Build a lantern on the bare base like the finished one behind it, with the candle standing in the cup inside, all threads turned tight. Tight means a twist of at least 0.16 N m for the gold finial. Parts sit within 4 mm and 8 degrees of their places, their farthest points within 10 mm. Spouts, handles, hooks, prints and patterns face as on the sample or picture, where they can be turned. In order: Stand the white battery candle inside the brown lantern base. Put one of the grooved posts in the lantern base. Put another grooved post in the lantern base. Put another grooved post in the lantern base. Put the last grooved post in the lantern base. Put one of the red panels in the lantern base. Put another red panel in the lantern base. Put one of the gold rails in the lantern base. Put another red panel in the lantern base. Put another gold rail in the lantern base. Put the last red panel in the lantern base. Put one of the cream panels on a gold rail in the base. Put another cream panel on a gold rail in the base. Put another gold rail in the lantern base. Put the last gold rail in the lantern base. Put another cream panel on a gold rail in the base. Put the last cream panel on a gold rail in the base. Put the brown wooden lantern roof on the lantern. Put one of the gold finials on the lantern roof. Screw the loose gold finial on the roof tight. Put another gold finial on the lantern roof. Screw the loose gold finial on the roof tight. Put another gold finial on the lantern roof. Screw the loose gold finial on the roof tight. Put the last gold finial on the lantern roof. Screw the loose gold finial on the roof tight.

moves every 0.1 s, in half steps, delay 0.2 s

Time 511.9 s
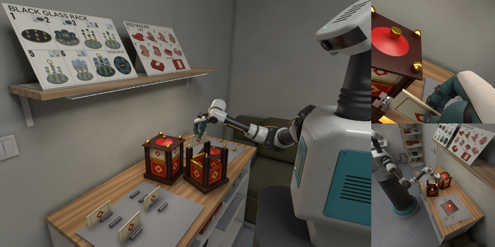C519 R520613526495600506437492577000t515540624i523554625m507554625r490542556l478542551e607595470

R499514498
R499532496
R501546496
R501552496
R501546498t502515495r500501500
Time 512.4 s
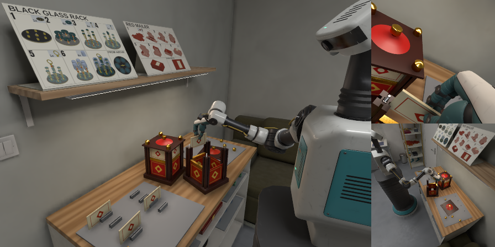C519 R520618526495600506437492577000t515540624i523554625m507554625r490542556l478542551e607598469

R499536498
R499526498
R499518498
R499514496
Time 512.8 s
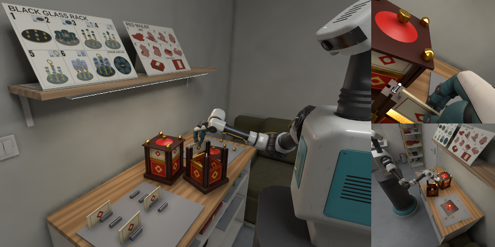C519 R520627526495600506437492577000t515540624i523554625m507554625r490543556l478542551e607602466

hold
R501500498
hold
hold
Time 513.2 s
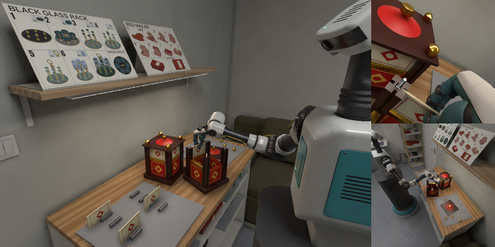C519 R520630526495600506437492577000t515540624i523554625m507554625r490543556l478542551e607603465

hold
Rt501508497i499496498m499496498
Rt500499500i500499500m500499500
Rt500498500i500502500m500502500
Rt500496500i500504500m500504500
R499496498t500494500i500507500m500507500r500499502l500499501
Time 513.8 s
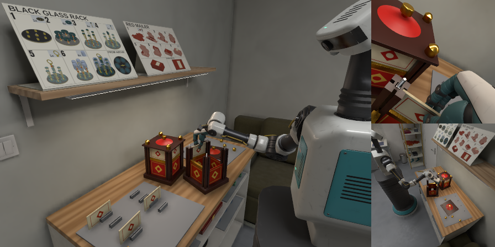C519 R520630526495600506437492577002t515538625i524555626m506555626r490543556l478542551e607603465

Rm500506500r500497503l501498505
Rt500497500i500503500m500503500r500498506l500499503
Rr500499504l501498505
Rl500499504
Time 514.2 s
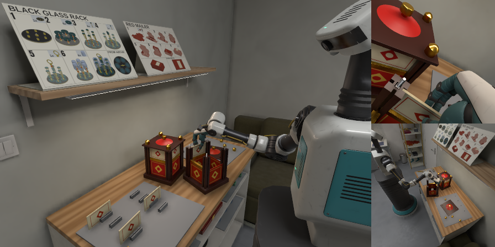C519 R520630526495600506437492577014t515532624i524561626m506562625r490540560l478540554e607603465

Rr500500502
R501490498r500500502l500500502
R501478498r500500502
R499458496r500500502l501500501
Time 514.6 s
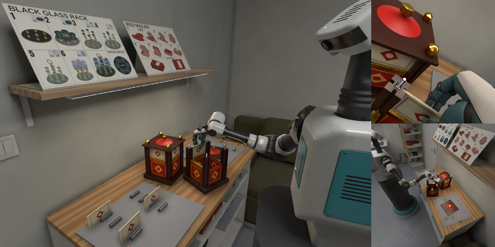C519 R520630526495600506437492577014t515532624i524561625m506561625r490540563l478539558e607603465

R494434491r500500502
R478426473t500499500i500501500m500501500
R454434446
R433456421
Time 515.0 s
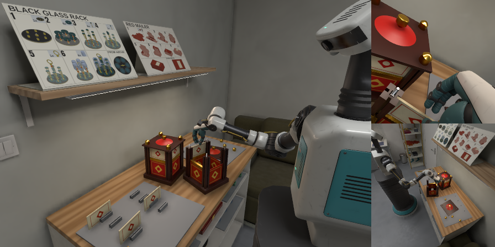C519 R519619524495600506437492577014t515532624i524561625m506562625r490540565l479539559e605600467

R422474409
R419490406
R419500408
R422508409500498500500
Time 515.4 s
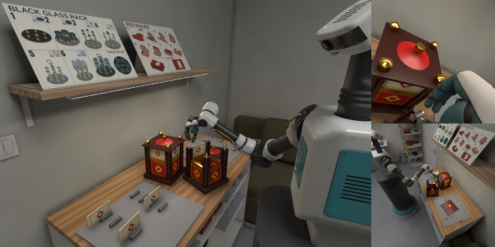C519 R504613508494600506437492577015t515532624i524562625m506562625r490540566l479539559e583610455

R424516409499494498500
R426524408499490498500
R426528410498486499500
R427536412498482499500
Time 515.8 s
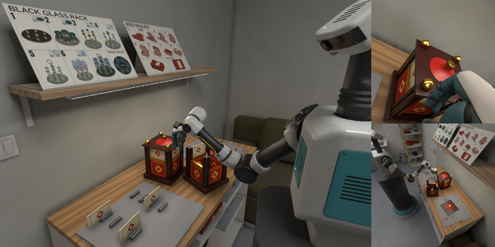C519 R488617491495600505434493575016t515531624i524562625m506562625r490540566l479539559e563615436

R428544416497482497500
R433556421497482497500
R437564426498482499500
R445578432498482499500
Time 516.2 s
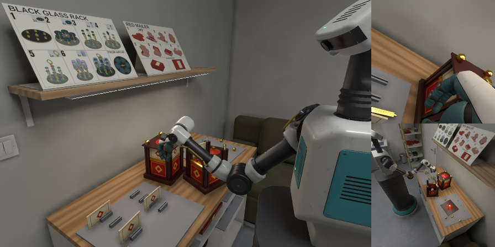C519 R473626474497600503425496567016t515531624i524562625m506562625r490540566l479539559e554616421

R453588440498482499500
R465592454499484496500
R478588471499486498500
R489572482498488501500
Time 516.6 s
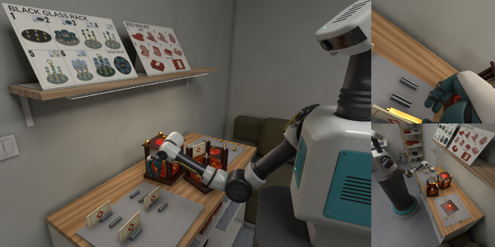C519 R463643463499600501418499557016t515531624i524562625m506562625r490540566l479539559e552616412

R498550492498492501500
R499526496500496500500
hold
hold
